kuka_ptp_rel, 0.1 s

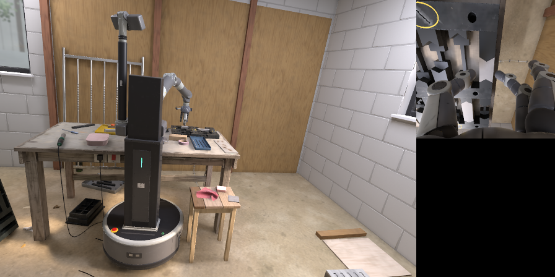R joints 12 57 -10 61 -11 74 -50, 741 -205 76, 0 1 -100, 99 13 0, 41, tips 0 -33 176, 30 98 175, 0 31 178, -30 97 175. Torso joints 716. Base. Camera -1557 -324 600, 96 -6 -28, -3 -99 11

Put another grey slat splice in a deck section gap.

PTP_REL {A1 -2.54, A2 -2.73, A3 -1.34, A4 5.02, A5 1.92, A6 -2.53, A7 1.27}
GRIP(42.3)
SET_index({index_x 0.0, index_y 2.9, index_z -2.3})
SET_ring({ring_x 0.0, ring_y 6.8, ring_z -4.2})
